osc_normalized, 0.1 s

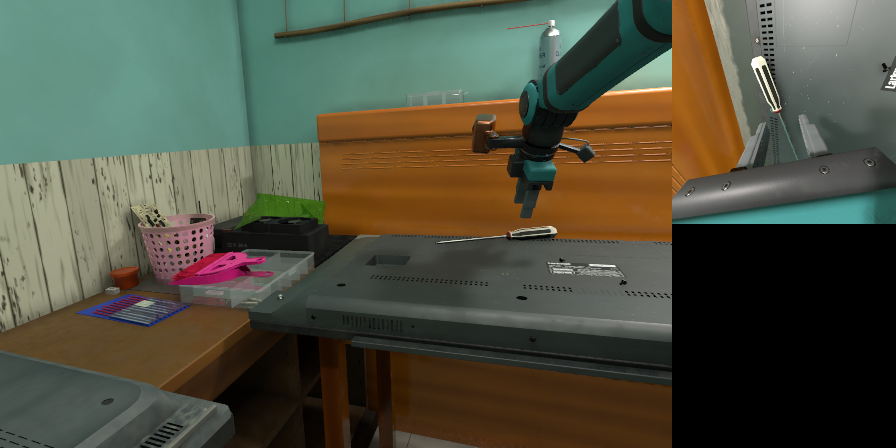R 890 -421 156, 41 -19 -89, -78 44 -45, 42. Camera 216 289 320, 90 -38 -20, -40 -92 -5

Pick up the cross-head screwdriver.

[-0.002, -0.052, 0.000, -0.008, 0.004, 0.020, 0.24]
